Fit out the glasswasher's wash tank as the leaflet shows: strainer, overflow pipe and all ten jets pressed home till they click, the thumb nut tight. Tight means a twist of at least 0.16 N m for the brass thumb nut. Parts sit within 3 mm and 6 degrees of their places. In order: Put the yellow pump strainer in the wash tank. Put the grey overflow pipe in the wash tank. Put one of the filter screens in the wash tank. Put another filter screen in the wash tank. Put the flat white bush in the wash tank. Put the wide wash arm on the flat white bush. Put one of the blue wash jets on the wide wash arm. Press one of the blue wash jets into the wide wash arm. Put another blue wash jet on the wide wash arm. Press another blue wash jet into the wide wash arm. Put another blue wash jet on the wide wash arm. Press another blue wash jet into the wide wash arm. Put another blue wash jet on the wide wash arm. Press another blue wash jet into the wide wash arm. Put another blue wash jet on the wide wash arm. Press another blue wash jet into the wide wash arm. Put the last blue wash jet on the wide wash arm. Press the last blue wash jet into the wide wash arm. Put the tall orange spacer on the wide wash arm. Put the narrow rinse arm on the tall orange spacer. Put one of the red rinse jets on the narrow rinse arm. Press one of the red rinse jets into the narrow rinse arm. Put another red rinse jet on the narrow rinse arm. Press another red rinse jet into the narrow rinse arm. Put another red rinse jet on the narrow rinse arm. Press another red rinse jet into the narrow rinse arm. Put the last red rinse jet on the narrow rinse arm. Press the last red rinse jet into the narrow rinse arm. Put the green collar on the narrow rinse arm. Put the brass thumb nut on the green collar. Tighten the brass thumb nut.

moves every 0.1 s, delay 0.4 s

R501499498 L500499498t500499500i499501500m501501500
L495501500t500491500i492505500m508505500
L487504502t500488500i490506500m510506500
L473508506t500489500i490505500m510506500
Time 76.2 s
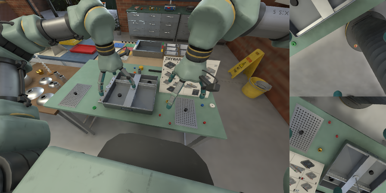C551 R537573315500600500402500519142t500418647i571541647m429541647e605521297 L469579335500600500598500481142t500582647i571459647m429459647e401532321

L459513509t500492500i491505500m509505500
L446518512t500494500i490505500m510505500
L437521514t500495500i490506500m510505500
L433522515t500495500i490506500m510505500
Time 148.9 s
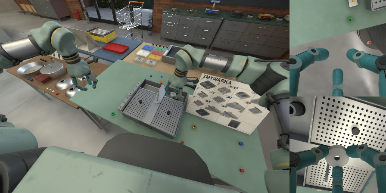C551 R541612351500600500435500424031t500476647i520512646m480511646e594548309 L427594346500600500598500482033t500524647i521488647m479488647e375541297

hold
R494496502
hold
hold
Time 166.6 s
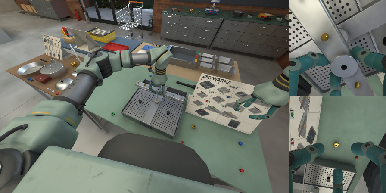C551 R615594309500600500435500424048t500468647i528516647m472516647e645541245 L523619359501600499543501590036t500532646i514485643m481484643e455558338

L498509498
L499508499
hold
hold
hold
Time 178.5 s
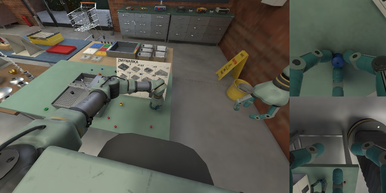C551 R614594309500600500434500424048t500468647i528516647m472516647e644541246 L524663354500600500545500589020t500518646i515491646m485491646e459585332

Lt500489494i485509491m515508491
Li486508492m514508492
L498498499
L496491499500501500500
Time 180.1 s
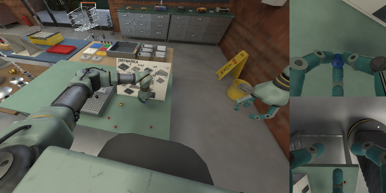C551 R614594309500600500435500424048t500468647i528516647m472516647e645541245 L496650361500600501572500569015t500515646i513493646m487493646e431572334

L427480519500526500500
L427479520500526500500
L427479519500526500500i486506493
L427480518500526501500
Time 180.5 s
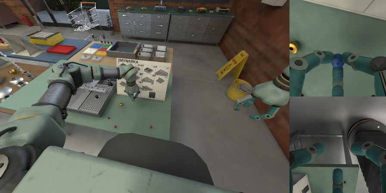C551 R615594309500600500435500424048t500468647i528516647m472516647e645541245 L472644368500600500590500544015t500515646i513493646m487493646e415565331

L428479519500526500500
L430480518500525500500
L433481517500524500500
L441483515500521500500
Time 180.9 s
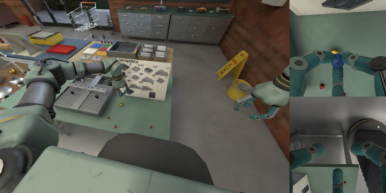C551 R615594309500600500434500424048t500468647i528516647m472516647e645541245 L450638374500600500598500519015t500515645i513492646m487493646e403559325

L450486512500518501500
L463488509501514500500
L473491506501510501500
hold
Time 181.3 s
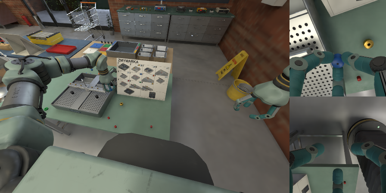C551 R615594309500600500435500424048t500468647i528516647m472516647e645541245 L430633379500600500600500494015t500515645i513492646m487493646e395555320

L492497501500503500500
L497498500500501500500
hold
hold
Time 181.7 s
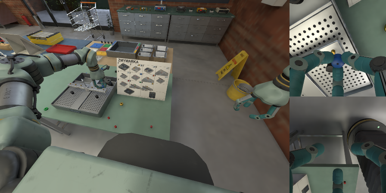C551 R615594309500600500435500424048t500468647i528516647m472516647e645541245 L421630382500600500598500482015t500515645i513492646m487493646e393553319

hold
hold
hold
L501498498
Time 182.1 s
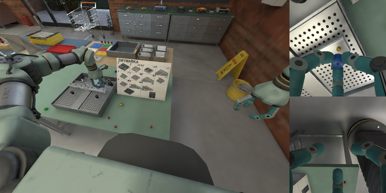C551 R615594309500600500435500424048t500468647i528516647m472516647e645541245 L419630382500600500598500480015t500515645i513492646m487493646e393553319

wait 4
L501505499
L501510500
L502517500
L501519500
L501518499
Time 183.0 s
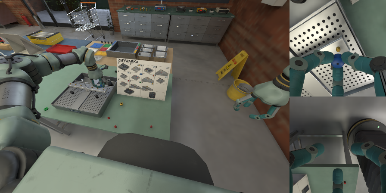C551 R615594309500600500435500424048t500468647i528516647m472516647e645541245 L420630382500600500598500480015t500515645i513492646m487493646e393553319

L500514499
L500510498
L500506498
hold
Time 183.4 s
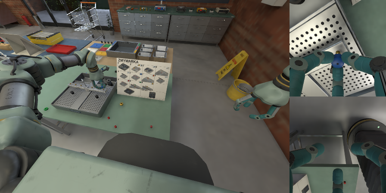C551 R615594309500600500435500424048t500468647i528516647m472516647e645541245 L420635383500600500598500480015t500515645i513492646m487493646e394556320

hold
hold
hold
L500498500
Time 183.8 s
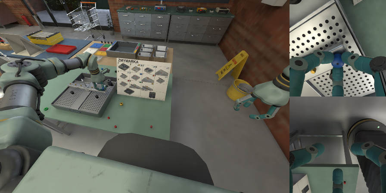C551 R615594309500600500435500424048t500468647i528516647m472516647e645541245 L420638383500600500598500480015t500515645i513492646m487493646e395558320

L500498501t500493497i489505495m510506495
L500497501t500498499i496502498m504502498
Lt500501500i501500500m499500500
L500498500t500502500i502499500m498499500
Lt500503500i503498500m497498500
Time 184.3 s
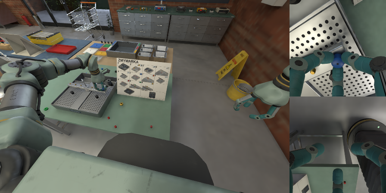C551 R615594309500600500434500424048t500468647i528516647m472516647e645541245 L420638383500600500598500480015t500515645i513492646m487493646e395558320

Lt500503500
Lt500502500
Lt500502500i502499500m498499500
L500498499m498499500
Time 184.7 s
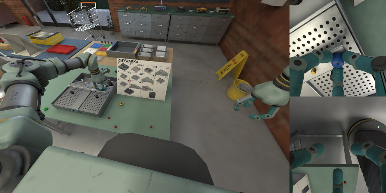C551 R615594309500600500435500424048t500468647i528516647m472516647e645541245 L420638383500600500598500480020t500518646i515491646m484491646e395558320

L500495498t500502500i502499500
L500491498t500497501i497502501m503501501
L499488498
L499488498m504502500
L499491498t500495500i495503500m505503500
Lt500499499i498501499m502501499
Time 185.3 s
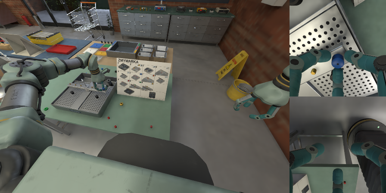C551 R615594309500600500435500424048t500468647i528516647m472516647e645541245 L420638383500600500598500480026t500521646i518489646m482490646e395557320

L499499498t500495498i493504497m506504497
L500502499t500497500i498501500m502502500
L500507499t500497499i495503498m504503498
L500512499t500494498i492505496m508505496
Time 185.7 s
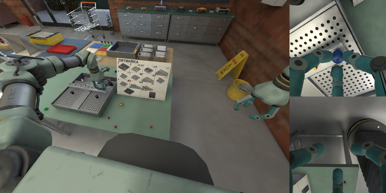C551 R615594309500600500435500424048t500468647i528516647m472516647e645541245 L420635383500600500598500480016t500516647i514492647m486492647e395556320

L500515498t500501501i501500501m499499501
L500515498t500499500i497501499m503501499
L500513498t500497499i494503497m506503497
L500511498t500498499i495502497
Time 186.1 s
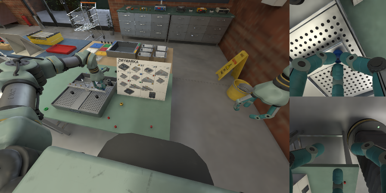C551 R615594309500600500434500424048t500468647i528516647m472516647e645541245 L420636383500600500598500480008t500512646i510495646m490495645e395557320

L500505498
L500499498m505503498
L500493498
L500489498
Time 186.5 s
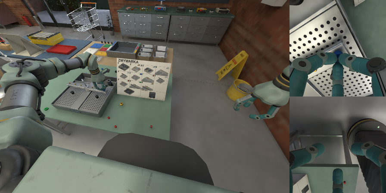C551 R615594309500600500434500424048t500468647i528516647m472516647e645541246 L420638384500600501598500480006t500510645i510495645m490494645e395558321

L500487498t500503500i499501499m501501499
L500486498t500510502i507496501m494496501
Lt500515502i512493501m489493501
Li512493502m488493502
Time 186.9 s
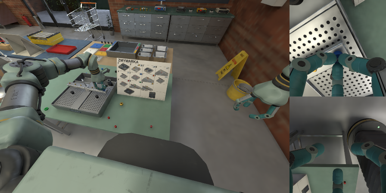C551 R615594309500600500435500424048t500468647i528516647m472516647e645541246 L420637383500600500598500480006t500510645i510495645m490494645e395557320

Lm492496501
hold
hold
hold
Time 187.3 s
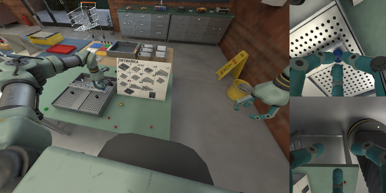C551 R615594309500600500435500424048t500468647i528516647m472516647e645541245 L420634383500600500598500480024t500521646i517491646m484490646e394556320

L498489498
L496477497
L491461496
L485448495
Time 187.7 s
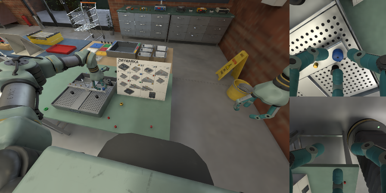C551 R615594309500600500435500424048t500468647i528516647m472516647e645541245 L420634383500600500598500480035t500525647i522488647m478488647e395555320

L480437494
L476430493
L475428493
L475430493
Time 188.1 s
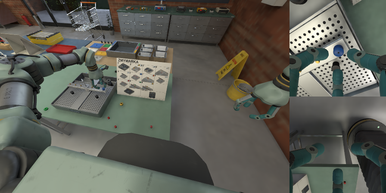C551 R615594309500600500435500424048t500468647i528516647m472516647e645541245 L418625383500600500598500480035t500525647i522488647m478488647e392551318

L477438494
L481447494
L486460495
L490471496
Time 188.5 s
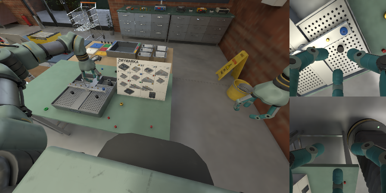C551 R615594309500600500434500424048t500468647i528516647m472516647e645541245 L411605381500600500598500480035t500525647i522488647m478487647e388541314

L494482497
hold
hold
hold
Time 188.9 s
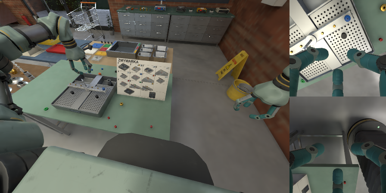C551 R615594309500600500435500424048t500468647i528516647m472516647e645541245 L406592380500600500598500480035t500525647i522488647m478487647e387534311

hold
hold
B500494500
B501483500
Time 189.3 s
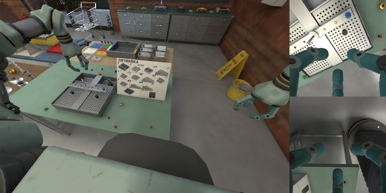C551 R615594309500600500435500424048t500468647i528516647m472516647e645541245 L405589380500600500598500480035t500525647i522488647m478487647e387533311

B501470500
B501458500
B501448499
B502440499
B502436499
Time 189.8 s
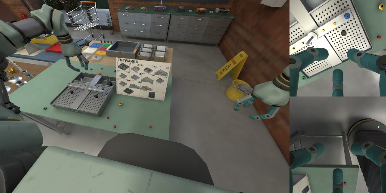C551 R616593309500600500435500424048t500468647i528516647m472516647e646541245 L406590380501600500598499480035t500525647i522488647m478487647e389533311

B502434499
B502436499
B502439499
B501446500
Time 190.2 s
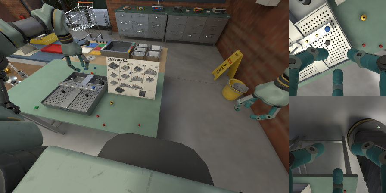C551 R615594309499600500434500425048t500468647i528516647m472516647e645541245 L406588380500600500598500480035t500525647i522488647m478488647e387533311

B501454500
B501465500
B501476499
B501489499
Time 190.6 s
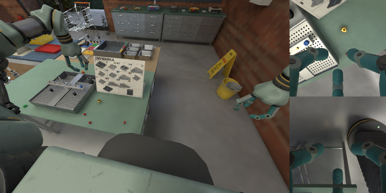C551 R614594309499600500435500424048t500468647i528516647m472516647e642541246 L405588380500600500598500480035t500525647i522488647m478488647e384533311

B505494500
B514490500
B524481500
B534473500
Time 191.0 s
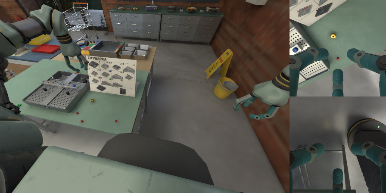C551 R613594309499600500435500424048t500468647i528516647m472516647e643541246 L404588380499600500598501480035t500525647i522488647m478488647e385533311

B542466500
B548461499
B552458499
B553457499
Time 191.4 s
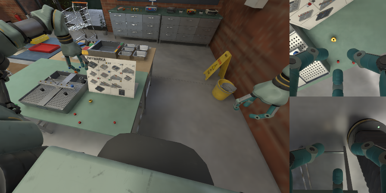C551 R616593310500600500435500424048t500468647i528516647m472516647e646541245 L407589381501600500598499480035t500525647i522488647m478488647e389533311

B552458500
B549461499
B544465499
B537471499
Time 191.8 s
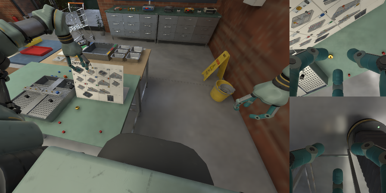C551 R614594309499600500435500424048t500468647i528516647m472516647e642541243 L405589380500600500598500480035t500525647i522488647m478488647e384533309

B528478500
B518486500
B508493500
B506499500
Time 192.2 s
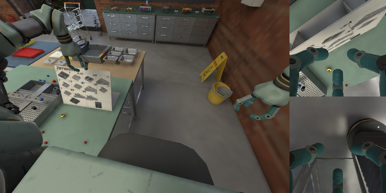C551 R614594308499600500435499424048t500468647i528516647m472516647e643541243 L405589379499600500598500480035t500525647i522488647m478488647e384533308

B512502500
B522503500
B531503500
B539504500
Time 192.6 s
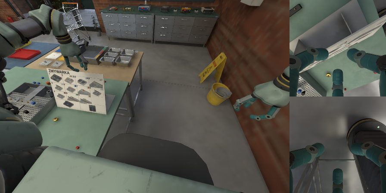C551 R614594308500600500435500424048t500468647i528516647m472516647e644541244 L404588379500600500598500480035t500525647i522488647m478488647e385533309

B546504500
B550504500
B553505500
B554505500
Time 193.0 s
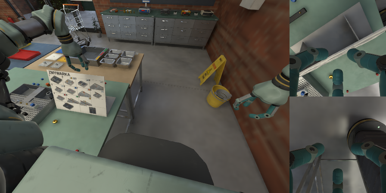C551 R615594310500600500435500424048t500468647i528516647m472516647e645541245 L405589381500600500598500480035t500525647i522488647m478488647e388533310

B554505499
B552505499
B548505500
B543504500
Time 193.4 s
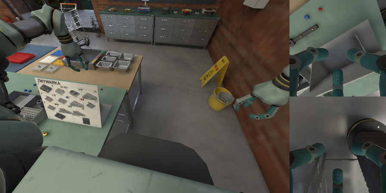C551 R615594309500600500434500424048t500468647i528516647m472516647e645541245 L405589380500600500598500480035t500525647i522488647m478488647e387533311

B536503500
B529503500
B519502500
B510501500
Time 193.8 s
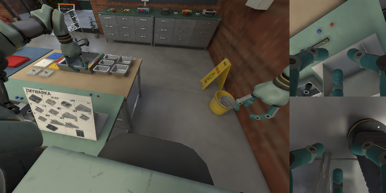C551 R615594309500600500435500424048t500468647i528516647m472516647e645541244 L405589379500600500598500480035t500525647i522488647m478488647e387533309

hold
hold
hold
hold
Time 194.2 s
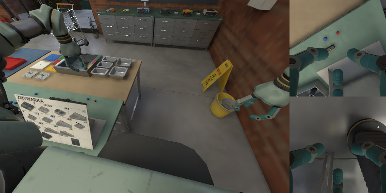C551 R615594308500600500435500424048t500468647i528516647m472516647e645541243 L405589379500600500598500480035t500525647i522488647m478488647e387533309

hold
hold
hold
hold
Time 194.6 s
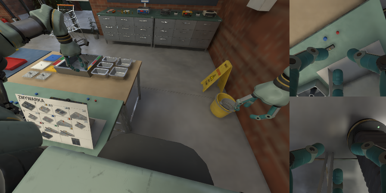C551 R615594309500600500434500424048t500468647i528516647m472516647e645541246 L405589380500600500598500480035t500525647i522488647m478488647e387533311

hold
hold
hold
hold
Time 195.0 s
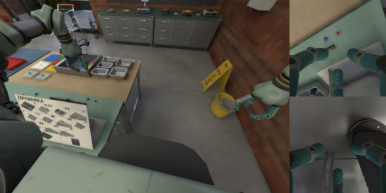C551 R615594309500600500435500424048t500468647i528516647m472516647e645541245 L405589380500600500598500480035t500525647i522488647m478488647e387533310

L496507499500502500500
L491517497500504500500
L484532495500508500500
L478544494500511500500
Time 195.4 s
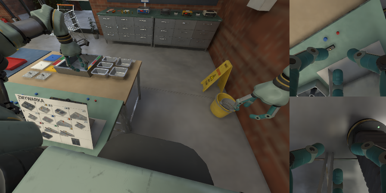C551 R615594309500600500434500424048t500468647i528516647m472516647e645541245 L405589380500600500598500480035t500525647i522488647m478488647e387533311

L473555494500513500500
L470562494500515500500
L468566494500516500500
L467568494501517500500
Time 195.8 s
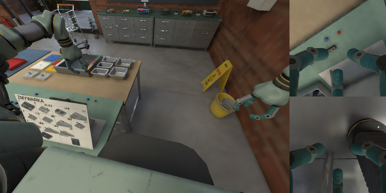C551 R615594309500600500435500424048t500468647i528516647m472516647e645541245 L401596379500600500597500474035t500525647i522488647m478488647e385537310

L467568493501517500500
L467568493501516500500
L468565493500516500500
L470562494500515500500
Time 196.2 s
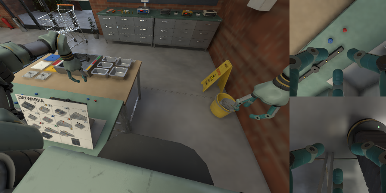C551 R615594309500600500435500424048t500468647i528516647m472516647e645541245 L392616378500600499591500459035t500525647i522488647m478488647e383546308

L474555495500513500500
L478546495501511500500
L483534496501509500500
L488524496
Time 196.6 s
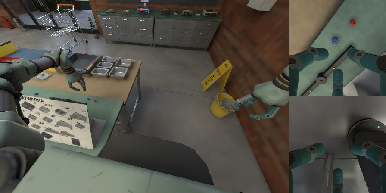C551 R615594309500600500435500424048t500468647i528516647m472516647e645541245 L383636376500600499583499444035t500525647i522488647m478488647e383556309

L493513497501504500500
hold
hold
hold
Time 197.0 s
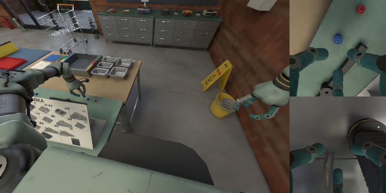C551 R615594309500600500435500424048t500468647i528516647m472516647e645541245 L376649375500600500576500436035t500525647i522488647m478488647e385564310

hold
L505503500
L510509501500500501500
L514517502
L514523502
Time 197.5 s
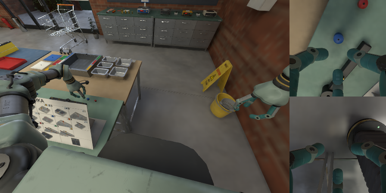C551 R615594309500600500434500424048t500468647i528516647m472516647e645541245 L376651375500600500575500434035t500525647i522488647m478488647e385565310

L512524502
L509521501
L506516500
L503511499t500496500i496502500m504502500
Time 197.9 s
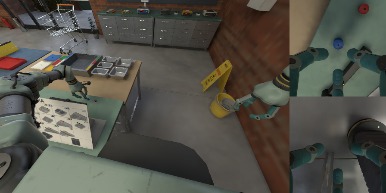C551 R615594309500600500435500424048t500468647i528516647m472516647e645541245 L379656376500600500575500434035t500525647i522488647m478488647e387567312

L501507499t500495500i495503500m505503500
L501504499t500495500m505503500
Lt500495500i495503500m505503500
Lt500495500i495503500m505503500
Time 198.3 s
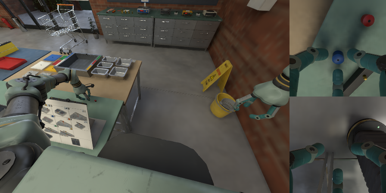C551 R615594309500600500435500424048t500468647i528516647m472516647e645541245 L381661376500600500575500434034t500525647i522488647m478488647e390571313

Lt500495500i495503500m505503500
Lt500495500i495503500m505503500
Lt500499499i498501499m502501499
Lt500495497i493504496m508504496
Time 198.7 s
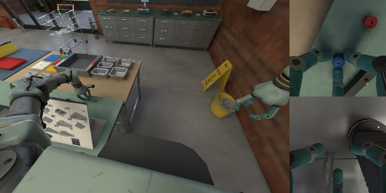C551 R615594309500600500434500424048t500468647i528516647m472516647e645541245 L381662377499600500575501434020t500518647i516491647m484491647e391572314

Lt500490495i487507492m513507492
Lt500487494i485509491m516509491
hold
L500500498i486508492
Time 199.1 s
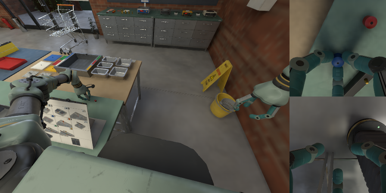C551 R615594309500600500435500424048t500468647i528516647m472516647e645541246 L381662377499600500575501434017t500517647i514492647m486492647e391572314

L500498498t500489495m514509492
L500490497
L501479495
L504463490
